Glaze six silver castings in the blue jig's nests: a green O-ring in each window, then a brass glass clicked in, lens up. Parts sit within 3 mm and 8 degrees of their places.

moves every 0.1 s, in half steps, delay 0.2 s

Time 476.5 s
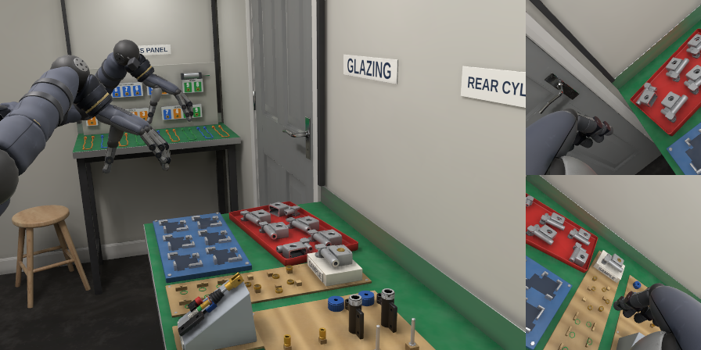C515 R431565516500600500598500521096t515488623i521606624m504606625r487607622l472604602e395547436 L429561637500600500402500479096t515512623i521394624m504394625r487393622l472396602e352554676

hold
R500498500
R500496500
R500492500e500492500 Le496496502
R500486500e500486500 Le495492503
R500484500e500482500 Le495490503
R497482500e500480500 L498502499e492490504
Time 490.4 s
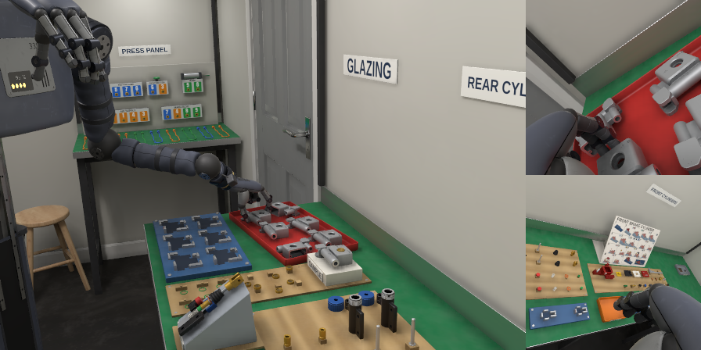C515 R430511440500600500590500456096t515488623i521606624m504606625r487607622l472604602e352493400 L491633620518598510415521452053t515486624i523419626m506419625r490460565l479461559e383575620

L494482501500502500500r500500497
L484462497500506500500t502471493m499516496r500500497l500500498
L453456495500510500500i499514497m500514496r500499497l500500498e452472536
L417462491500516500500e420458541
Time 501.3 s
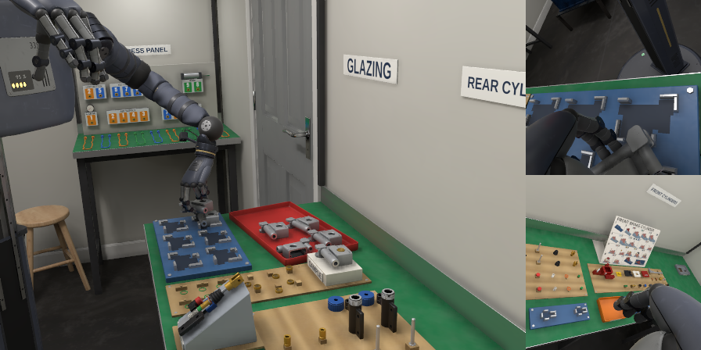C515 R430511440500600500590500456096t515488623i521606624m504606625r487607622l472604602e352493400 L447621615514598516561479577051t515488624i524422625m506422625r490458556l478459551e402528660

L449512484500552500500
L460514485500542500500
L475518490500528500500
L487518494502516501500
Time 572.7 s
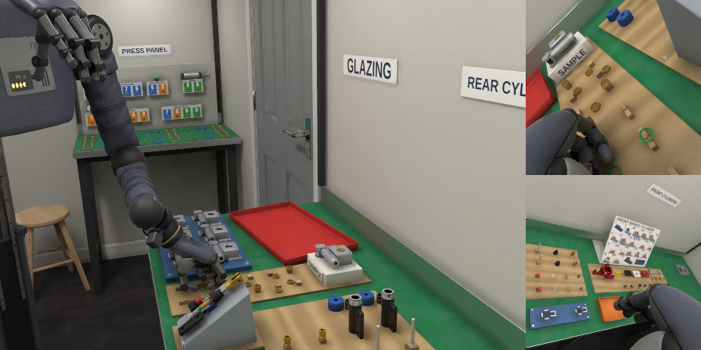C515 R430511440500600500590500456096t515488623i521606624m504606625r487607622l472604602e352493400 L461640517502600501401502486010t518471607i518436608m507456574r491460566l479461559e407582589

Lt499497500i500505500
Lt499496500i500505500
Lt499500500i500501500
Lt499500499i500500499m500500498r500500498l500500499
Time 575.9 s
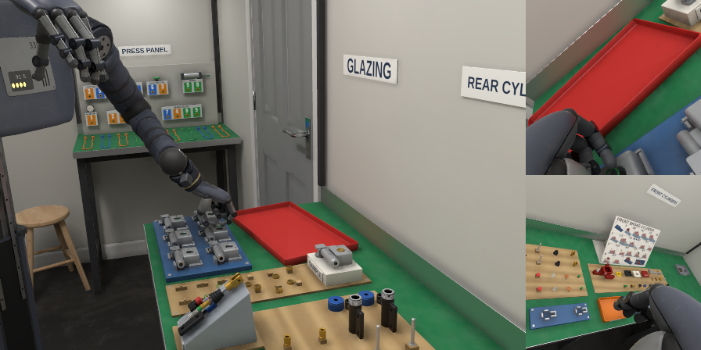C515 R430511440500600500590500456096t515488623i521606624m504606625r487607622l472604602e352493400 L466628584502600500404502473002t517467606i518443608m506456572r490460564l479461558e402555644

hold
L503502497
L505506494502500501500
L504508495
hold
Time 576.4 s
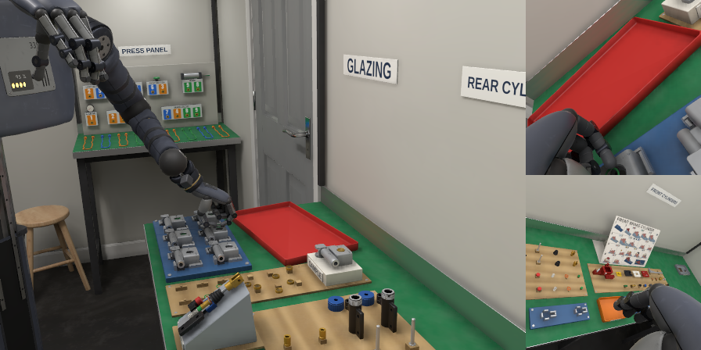C515 R430511440500600500590500456096t515488623i521606624m504606625r487607622l472604602e352493400 L466629585502600500404502473002t517467606i518443608m506456572r490460564l479461558e402555644

L500502500
hold
hold
hold
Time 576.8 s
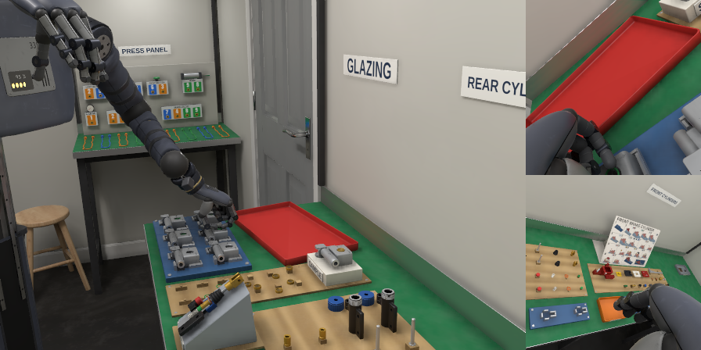C515 R430511440500600500590500456096t515488623i521606624m504606625r487607622l472604602e352493400 L466630584502600501404502473002t517467606i518443608m506456572r490460564l479461558e402556643

hold
Li500500501
L500500500498500499500t500502500i500498500
Lt500504501i500497500
L500494500t500505501i499495500
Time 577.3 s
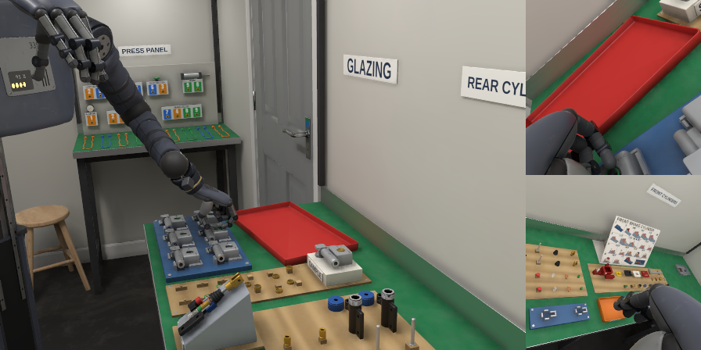C515 R430511440500600500590500456096t515488623i521606624m504606625r487607622l472604602e352493400 L466630584502600501404502473002t517467606i519443608m506456572r490460564l479461558e402556643

L500488500t499507500i498490500r500500501
Lt500504500i499492500m500500501l500500501
Lr500500501
Lm500500501r500500501
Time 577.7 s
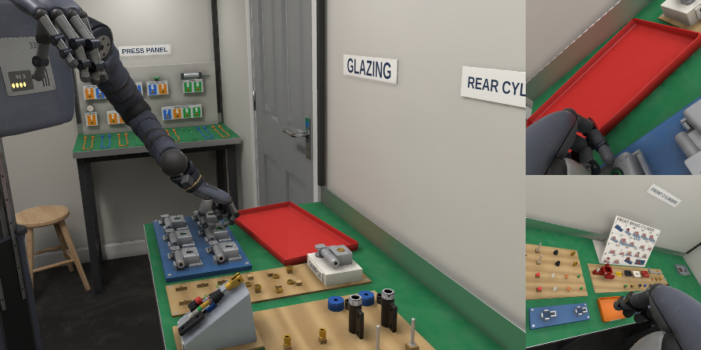C515 R430511440500600500590500456096t515488623i521606624m504606625r487607622l472604602e352493400 L466628584502600500404502473013t517474606i517435608m506456573r490460565l479461558e402556644

Lm500500501
L496498499500500503500
L473496496497500516500
L454496493493500528500
L465500495494500526500
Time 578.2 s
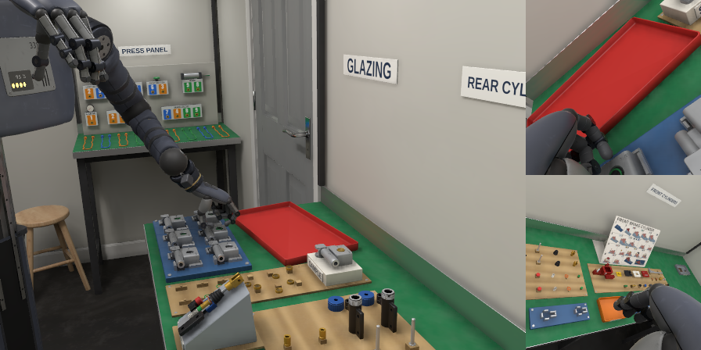C515 R430511440500600500590500456096t515488623i521606624m504606625r487607622l472604602e352493400 L466628584501600500404501473015t517474607i517432608m506456574r490460566l478461559e402556644

L488504498496500517500
L503508500
L506510499
L503508500
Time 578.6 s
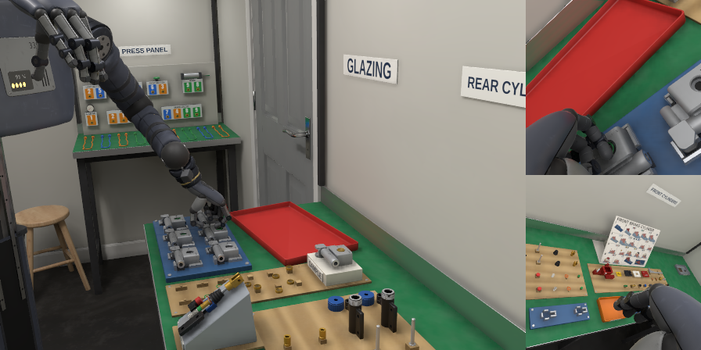C515 R430511440500600500590500456096t515488623i521606624m504606625r487607622l472604602e352493400 L459629583484599496405483473015t517474607i517432608m506456574r490460566l478461559e404553646

L500506500
L500506500499500502500i500498501
L500504500500500500500i499498501
L500498500501500496500
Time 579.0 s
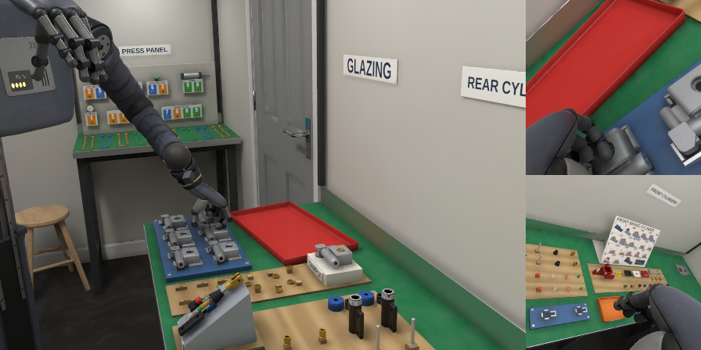C515 R430511440500600500590500456096t515488623i521606624m504606625r487607622l472604602e352493400 L459629583484599496405483473015t517474607i518433607m506456574r490460566l478461559e404554645

L503492503503500490500i499497502
L522492508508500478500
L537496512508500471500i500501500
L526498509504500480500i500501499
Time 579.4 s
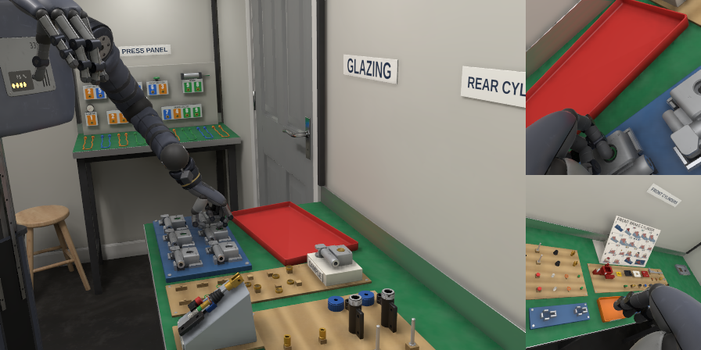C515 R430511440500600500590500456096t515488623i521606624m504606625r487607622l472604602e352493400 L461628583490599498404490473016t517474607i517431608m506456574r490460566l478461559e403554645

L509500505
hold
hold
L500486487e510502498
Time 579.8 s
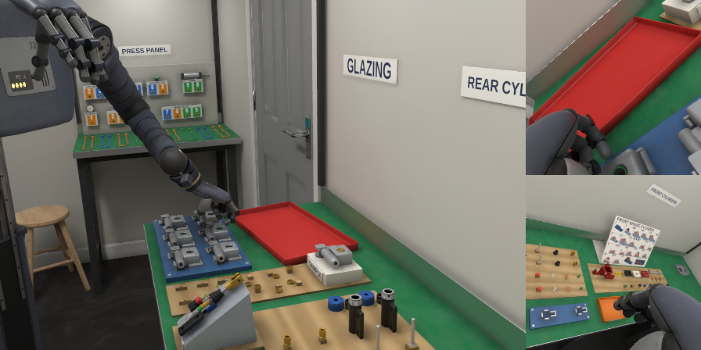C515 R430511440500600500590500456096t515488623i521606624m504606625r487607622l472604602e352493400 L466628585502600501404502473016t517474607i517432608m506456574r490460566l478461559e401555644

L503472468e515512489
L505472434e516540459
L507480403e518564427
L508488383e522574404
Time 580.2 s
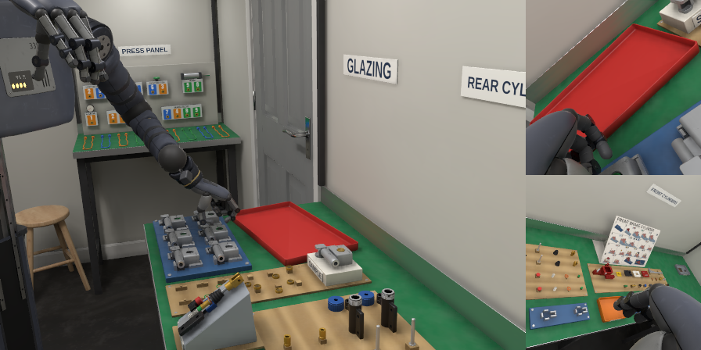C515 R430511440500600500590500456096t515488623i521606624m504606625r487607622l472604602e352493400 L466625580502600501404502473016t517474607i517432608m506456574r490460566l478461559e403556643

L509496375e525570391
L509502375
L508510377
L509520378
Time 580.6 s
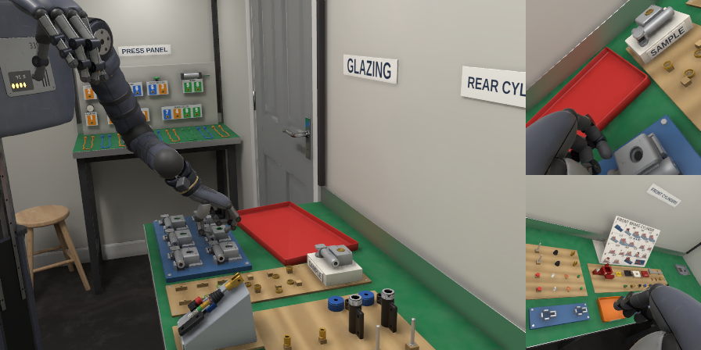C515 R430511440500600500590500456096t515488623i521606624m504606625r487607622l472604602e352493400 L468623554502600501404502473016t517474607i517432608m506456574r490460566l478461559e407571624

L510532384
L506546404e515514409
L503554430
L502550463
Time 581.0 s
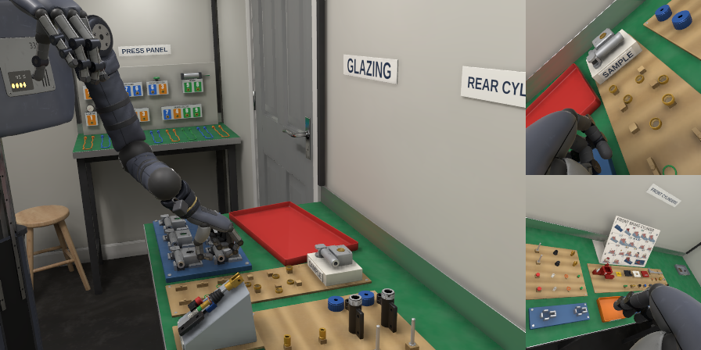C515 R430511440500600500590500456096t515488623i521606624m504606625r487607622l472604602e352493400 L470628528501600501404502473016t517474607i517432608m506456574r490460566l478461559e411580597

L502538488
L500520500
hold
L499502502501500498500
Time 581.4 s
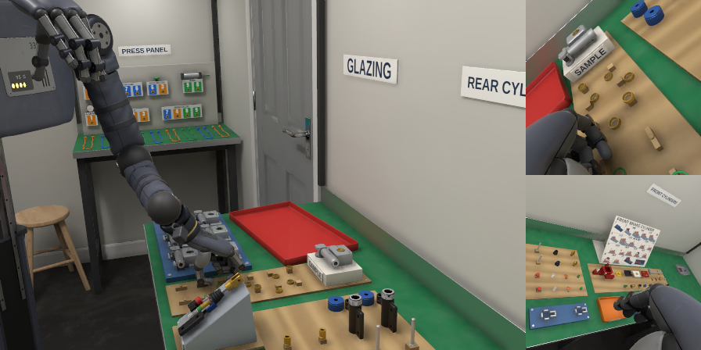C515 R430511440500600500590500456096t515488623i521606624m504606625r487607622l472604602e352493400 L471638520502600501404502473016t517474607i517432608m506456574r490460566l478461559e412581587

hold
L500500500500500500500
Lt500496500i500504500
L500504500t500495500i501505500
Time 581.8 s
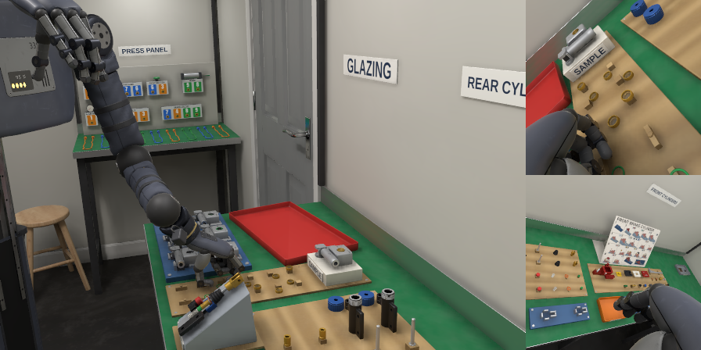C515 R430511440500600500590500456096t515488623i521606624m504606625r487607622l472604602e352493400 L470638521502600501404503473016t517474607i517432608m506456574r490460566l478461559e412581587

L500510500499500502500i501505500
L500510500i501505500
L500506500i500505500
Lt500498500i500505500
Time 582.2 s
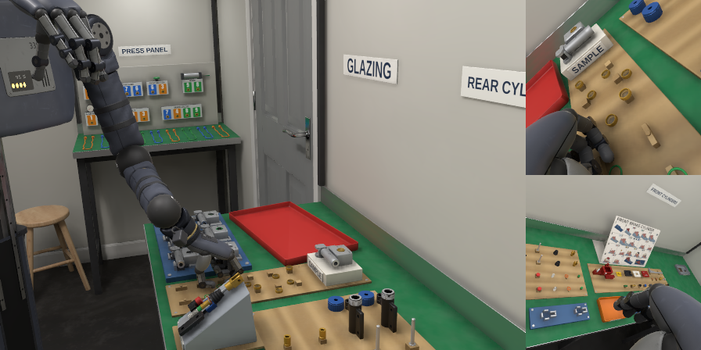C515 R430511440500600500590500456096t515488623i521606624m504606625r487607622l472604602e352493400 L470640520502600501404502473009t518470607i518436608m506456574r490460566l478461559e412581587

Lt500497500i500505500
Lt500496500i501505500
Lt500499500i500501500
L499504502t500500499m500500499r500500499l501500499
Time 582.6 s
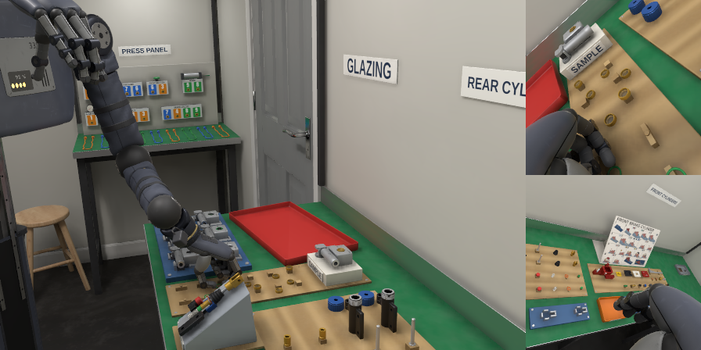C515 R430511440500600500590500456096t515488623i521606624m504606625r487607622l472604602e352493400 L471640520502600500404502473004t518468607i518442608m506456574r490460566l478461559e412581587

Li500500499m500500498r500500498l501500498
Lt500499500i500502500m500500497
Lr500499498l500499498
hold
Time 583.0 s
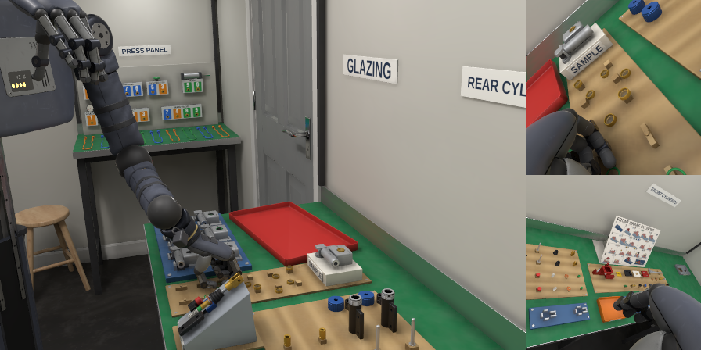C515 R430511440500600500590500456096t515488623i521606624m504606625r487607622l472604602e352493400 L471640520502600500404502473003t518468606i519443607m506456573r490460564l479461558e412581587

L499498502
L499488502
L499470504i500501499
L494454511t500500499l500501501
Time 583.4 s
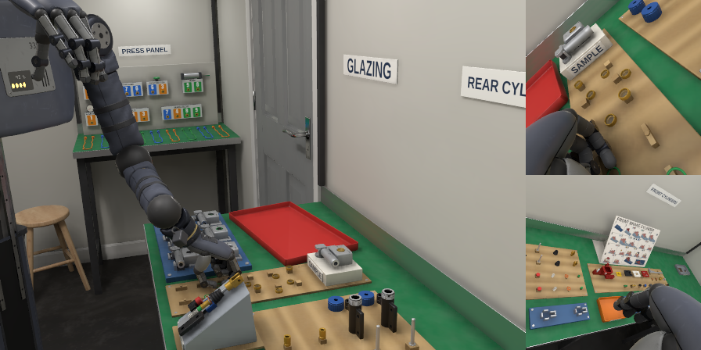C515 R430511440500600500590500456096t515488623i521606624m504606625r487607622l472604602e352493400 L470639520502600501404502473002t518467607i518443608m506456571r490459563l479460557e412581587

L475446534m500500501r500500501e493498543
L457446558e483496569
L444462578e467492587
L439480587
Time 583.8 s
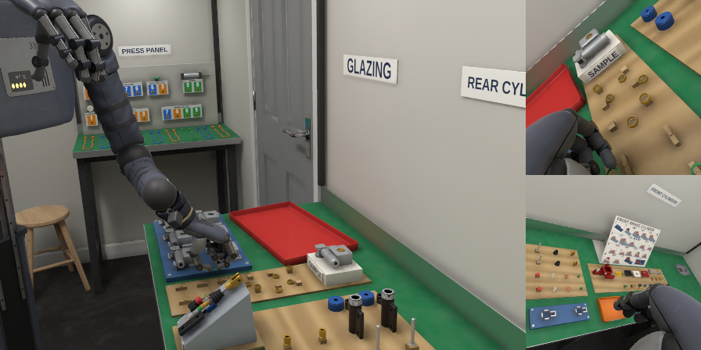C515 R430511440500600500590500456096t515488623i521606624m504606625r487607622l472604602e352493400 L467629525502600500404502473003t518467606i518443608m506456571r490459563l478461557e411581592

L443496582
L453506567
L468514546
L483518524
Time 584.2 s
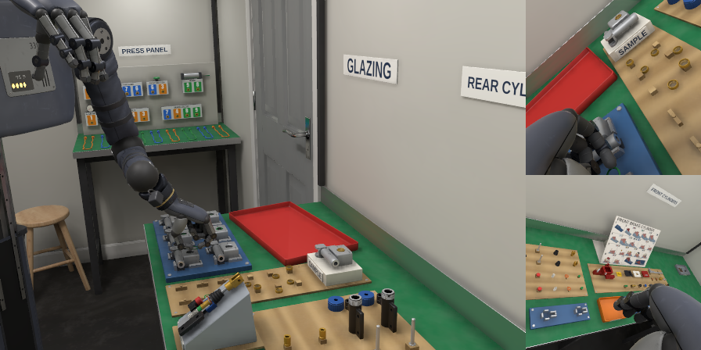C515 R430511440500600500590500456096t515488623i521606624m504606625r487607622l472604602e352493400 L454626543502600500404502473003t518467606i518443608m506456572r490459564l478461558e403578611

L494512511m500500501l501500501
L497504503r500501501
hold
hold
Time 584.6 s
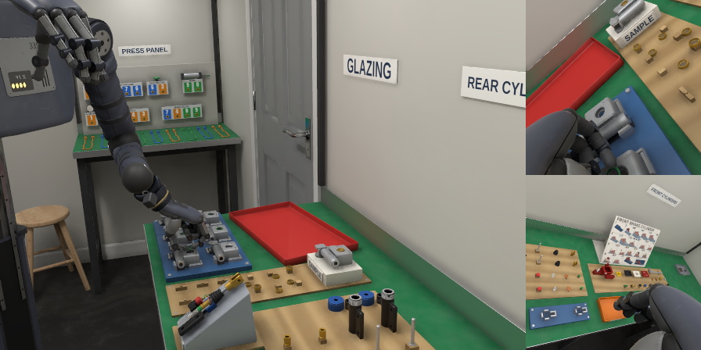C515 R430511440500600500590500456096t515488623i521606624m504606625r487607622l472604602e352493400 L451628548502600501404502473003t518467606i518443608m506457572r490459564l479461558e398576618

L503506497
L505510494
L504508495
L501506498
hold
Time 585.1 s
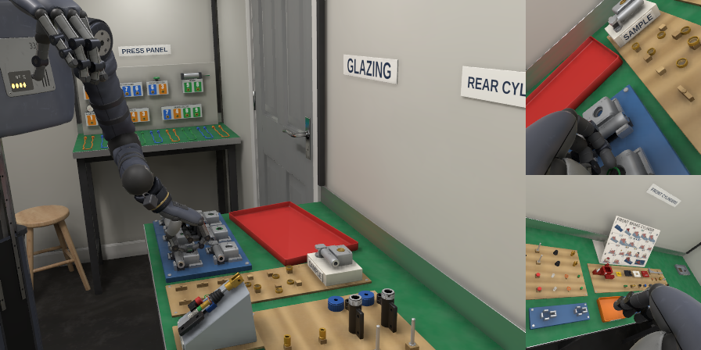C515 R430511440500600500590500456096t515488623i521606624m504606625r487607622l472604602e352493400 L451629548502600501404502473003t518467606i518443608m506457573r490460565l479461559e399576617

hold
L499500502500502497500
hold
L500500500500500500500t500501500i500499500
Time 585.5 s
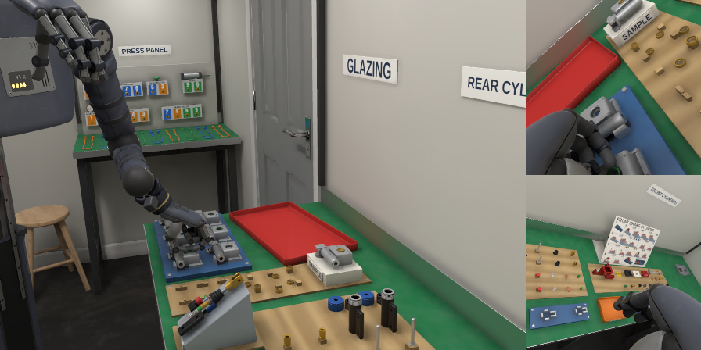C515 R430511440500600500590500456096t515488623i521606624m504606625r487607622l472604602e352493400 L451630547502600501404502473003t518467606i518443607m506457573r490460565l479461559e398576617

L500498500t500503500i500498500
L500492500t500504501i500496500
L500488500t500506501i499492500e507496504
L500492500t500504500i499491500m500500501r500500501
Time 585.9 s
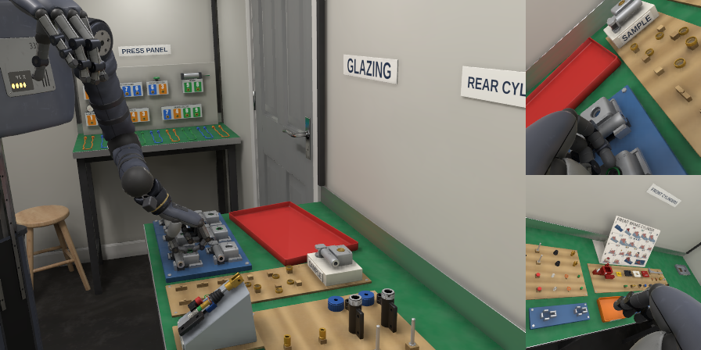C515 R430511440500600500590500456096t515488623i521606624m504606625r487607622l472604602e352493400 L451630548503600500404503474004t518468606i518442608m506457573r490460565l479461559e398576617

Ll500500501
Lt499501499m500500501
hold
L500500500499500502500t499503500i499497500
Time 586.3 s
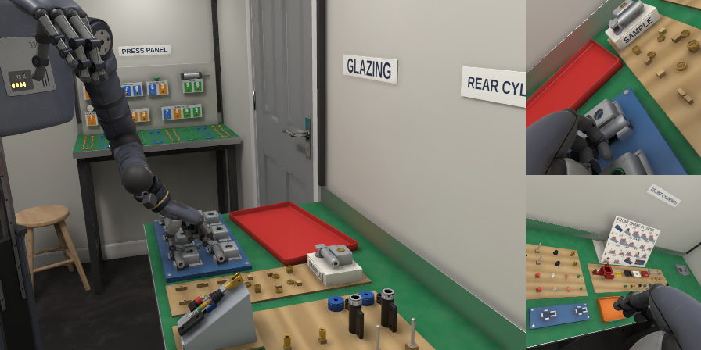C515 R430511440500600500590500456096t515488623i521606624m504606625r487607622l472604602e352493400 L451628548503600501404503473014t518474607i518433608m506457573r490460565l479461559e399576617

L500502503497500513500
L503506505494500526500
L506508505491500536500
L506510505490500541500
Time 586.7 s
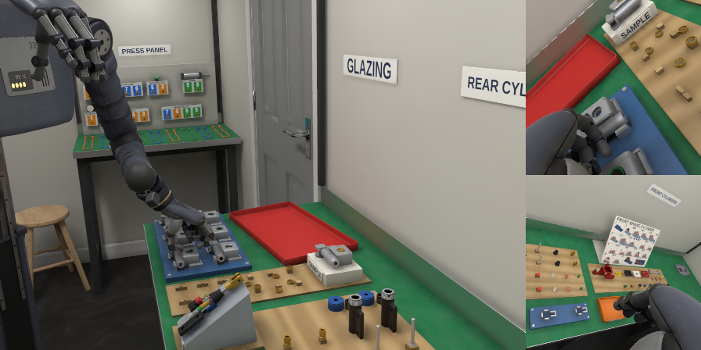C515 R430511440500600500590500456096t515488623i521606624m504606625r487607622l472604602e352493400 L451629548496600499404495473019t517477606i517430608m506457574r490460566l479461559e400576618

L506506505491500534500
L503504505493500525500
L500508503493500525500
L500510500493500525500
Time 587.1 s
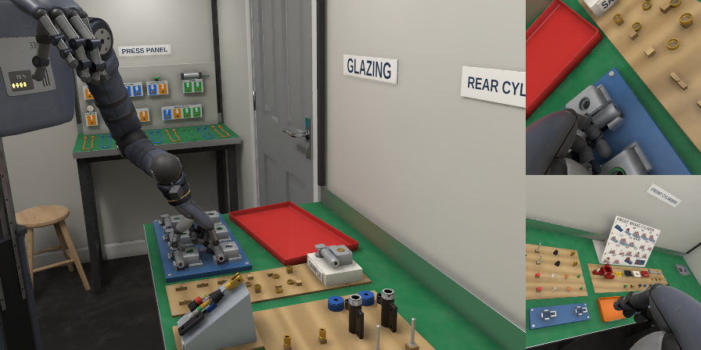C515 R430511440500600500590500456096t515488623i521606624m504606625r487607622l472604602e352493400 L451630548472596492408471474019t517477606i517429608m506457574r490460566l479461559e404575618

L503506500496500517500
L502502501
L498502506
L497502510501500498500
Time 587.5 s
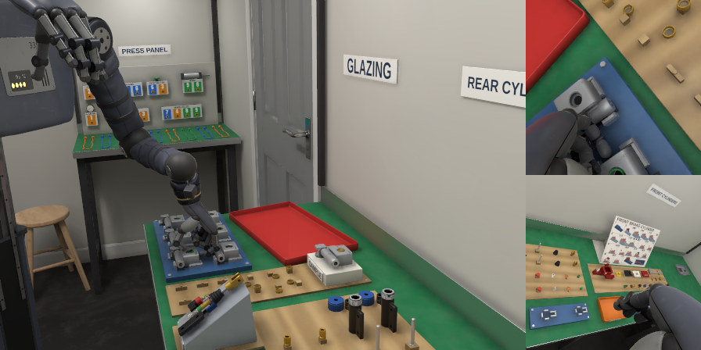C515 R430511440500600500590500456096t515488623i521606624m504606625r487607622l472604602e352493400 L451631549456589488414454476019t517477606i517430608m506457574r490460566l479461559e407575617

L495500512503500490500
L494496511505500478500
L492492504508500468500
L493488496511500458500e478502505
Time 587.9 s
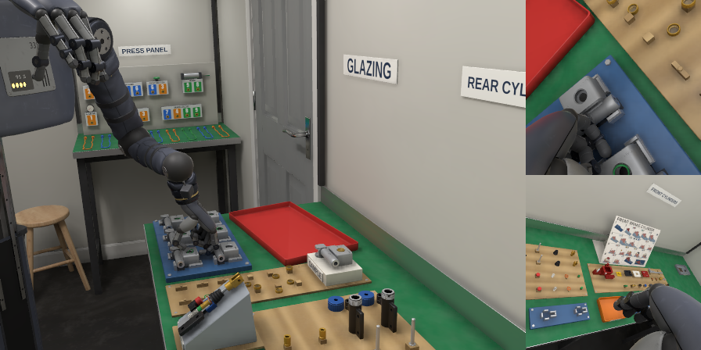C515 R430511440500600500590500456096t515488623i521606624m504606625r487607622l472604602e352493400 L450631551461592490412460475019t517477606i517429608m506457574r490460566l479461559e406574619

L494484485514500452500e478508492
L497486479514500452500e477512481
L500492484507500469500
hold
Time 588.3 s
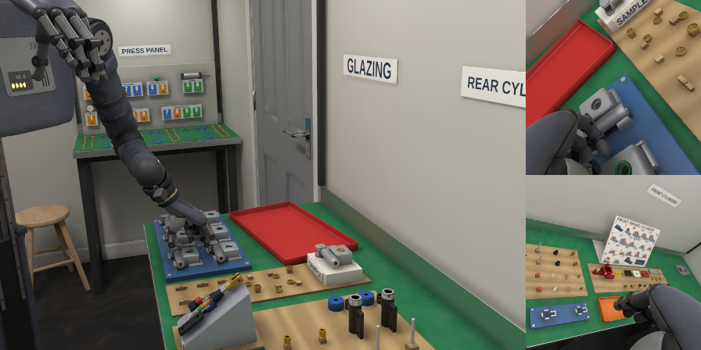C515 R430511440500600500590500456096t515488623i521606624m504606625r487607622l472604602e352493400 L450629549493600498404493473019t517477606i517429608m506457574r490460566l479461559e401575620

L500500500501500498500
hold
hold
L522498511503498490500t500497500i500503500
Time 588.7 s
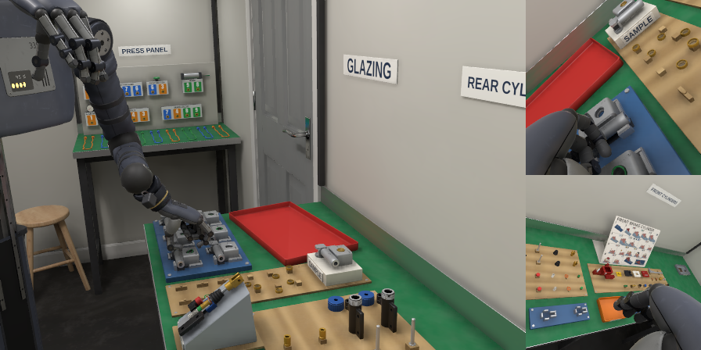C515 R430511440500600500590500456096t515488623i521606624m504606625r487607622l472604602e352493400 L451628548502600501404502473019t517477606i517429608m506457574r490460566l479461559e399576618

L542496521504498480500t500496499i500504499
L531498515504500480500t500498500i500502500
L511504506504500485500t501496499i501504499m500500499r500500499l500500499
L498510499t500500501i500500501m500500501r500500501l501500500
